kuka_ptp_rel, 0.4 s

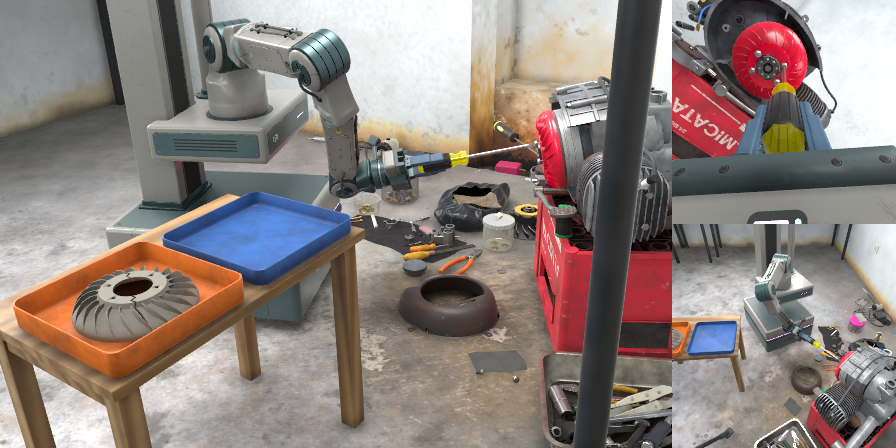R joints 43 82 21 123 -49 -101 -83, 557 -59 392, 98 13 18, -5 -64 77, 31. Torso joints 98. Base. Camera 746 -1589 952, -25 87 -42, 97 25 -6

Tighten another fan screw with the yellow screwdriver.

PTP_REL {A1 7.74, A2 3.95, A3 6.31, A4 0.08, A5 -5.17, A6 6.73, A7 32.77}
GRIP(21.1)
